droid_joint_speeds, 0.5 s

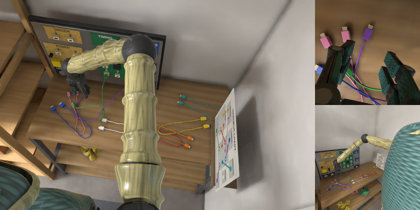R joints 100 13 43 81 -73 -49 87, 830 -37 835, 5 -3 -100, -48 -88 0, 55. Torso joints 760. Camera 33 -214 1954, 49 -17 -85, -21 -98 8

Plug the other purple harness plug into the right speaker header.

[-0.04, -0.04, -0.02, -0.06, -0.01, 0.02, 0.07, 0.76, 0.000]
